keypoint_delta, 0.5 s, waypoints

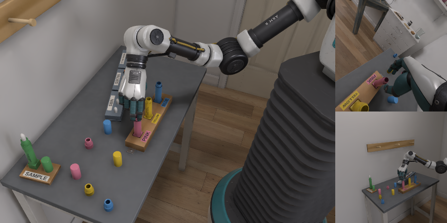R -58 698 691, -4 100 -5, -6 -5 -100, 39, tips 15 20 124, 23 74 126, 6 74 125, -10 41 66, -21 39 59. Base. Camera 833, 4 71 71, 100 -5 0

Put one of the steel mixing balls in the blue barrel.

R499497500501501505500500495t500492501i499509501m500491496r500500499l500500500
